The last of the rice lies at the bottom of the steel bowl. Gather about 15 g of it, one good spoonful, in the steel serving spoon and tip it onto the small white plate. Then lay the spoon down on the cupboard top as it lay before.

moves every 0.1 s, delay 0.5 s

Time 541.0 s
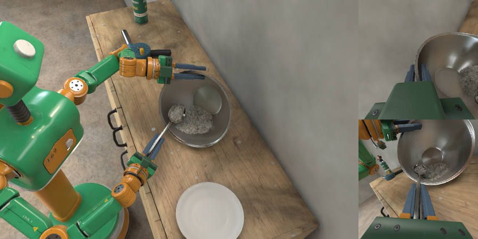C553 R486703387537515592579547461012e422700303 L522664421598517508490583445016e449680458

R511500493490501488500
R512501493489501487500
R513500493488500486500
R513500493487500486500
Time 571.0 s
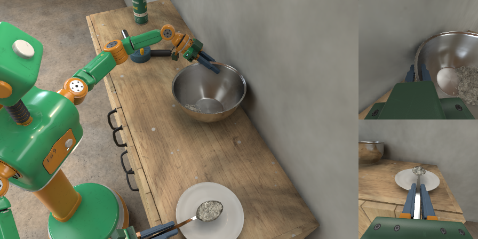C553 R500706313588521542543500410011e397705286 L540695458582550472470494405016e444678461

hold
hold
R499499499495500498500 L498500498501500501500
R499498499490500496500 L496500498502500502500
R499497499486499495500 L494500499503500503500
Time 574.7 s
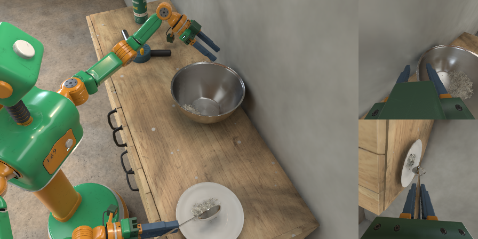C553 R501699312595522521516405527011e397696281 L535677458578557474470496405044e452673455

R489496511507498503500 L494500497501501500500
R483495516511496505500 L491501495501502500500
R480495520513494506500 L489501493501503500500
R480495523515493507500 L487501491501503501497
R481496525515493508500 L485502490501504501500
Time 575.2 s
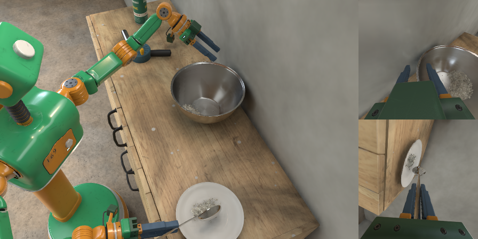C553 R501699313595522522516405525011e397696281 L535677458578557474471496405044e452673455

R482497525515494509500 L484502489502505501500
R482497526514494509500 L483502489503506501500
R483497526514493509500 L483503488502507502500
R484498527514493510500 L482503488503508502500
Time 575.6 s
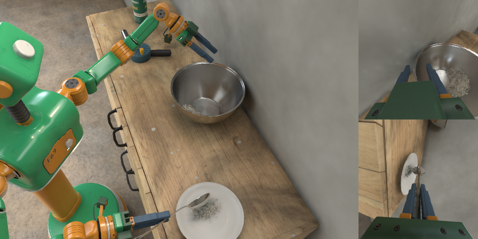C553 R493697321591526534524403509011e394694280 L531678455577558473468498405041e449675458

R485499527513493511500 L481503488503508502497
R486499528512493511500 L480503487503509502500
R487499528512493511500 L479504486504510502500
R487500528511493512500 L479505486504510502500
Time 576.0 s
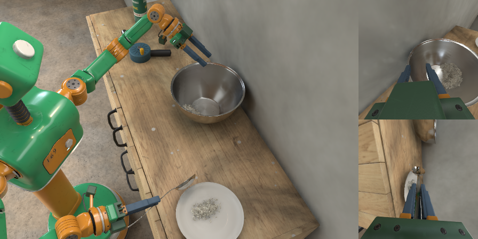C553 R486696332583530547537408493011e394693279 L525679451573560469460501408041e443675461

R488501529511493513500 L479504486504510503496
R489501530510493513500 L478504486504511503500
R491502530510493513500 L478505486505512503500
R491502530510493513500 L477506486505512503500
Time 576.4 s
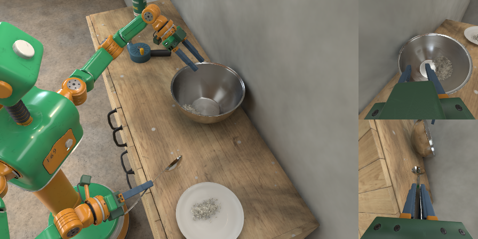C553 R480695344572533561554418481011e397693280 L517680445568564464449505414038e438674464

R492503530509493514500 L477506486505512503500
R493503531508494514500 L477506485505512503500
R494504532507494514500 L477507486505513503500
R494504532507493514500 L478507486505513503500
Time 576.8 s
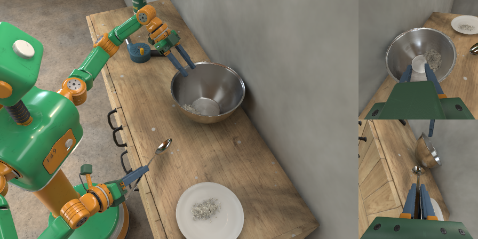C553 R476696357558537573571434477011e404693284 L509683439559569458436508423034e435673465

R495504533506493515500 L478507486505513503500
R496504533506494515500 L478507487505513503500
R496505534505494515500 L478508487505513503500
R497506534504493515500 L478508487505513503500
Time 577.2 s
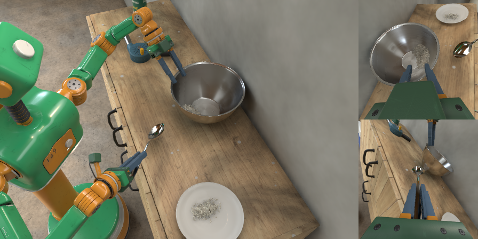C553 R473698371542538583586454478011e413694290 L500685433548575455424510436034e432673466

R499507535504493514500 L478508487505513503500
R500508536503493513500 L479507488505513503500
R500509535502493510500 L479508488505512503500
R500511532501494506500 L479508488505512503500
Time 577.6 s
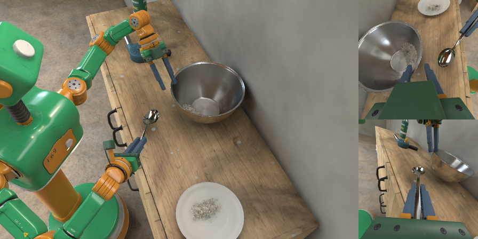C553 R472700385523539589596477485011e422695300 L491689428536581453413511452034e431673466

R500513523501495502500 L480508489505512503500
R500514513500497500500 L482507490504512503500
R500515505 L483506490504511503500
R499515501 L485506491504509502500
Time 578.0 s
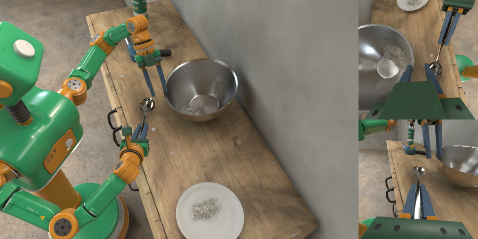C553 R472703401504538592600497497011e430694316 L482693422524586454405511470034e432673466

R499514499 L487505492503508502500
R499513499 L489504494503507502500
R499510500 L492503496502505501500
hold
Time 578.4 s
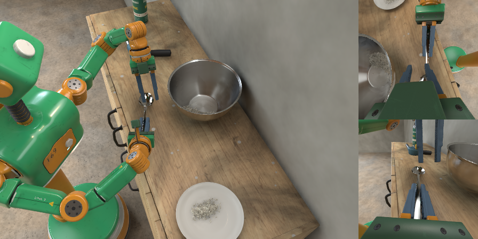C553 R472710409498538593600500502011e431696324 L475696418513590458401508487034e434673465

hold
hold
hold
hold
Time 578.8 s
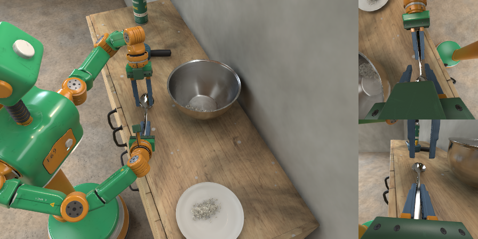C553 R472715409498537593600500502011e431698325 L471698416507592461400506497034e436674465

hold
L500501499
hold
L499500500
